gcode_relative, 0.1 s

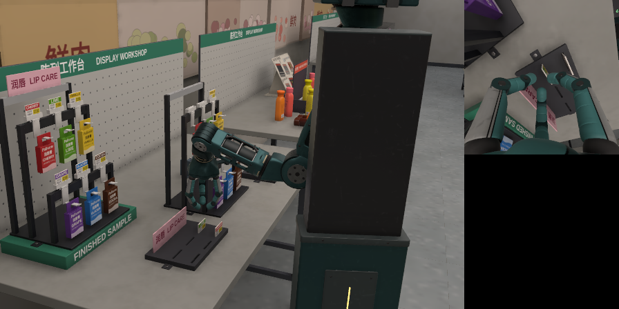R 224 363 92, 2 0 -100, -98 -18 -2, 22, tips 0 -19 153, 17 10 152, -16 9 152. Base. Camera -1119 249 700, 95 2 -32, 3 -100 3

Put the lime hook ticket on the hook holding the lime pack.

G91 G1 X-5.3 Y1.5 Z-6.4 A0.0 B0.0 C0.0 S22.0
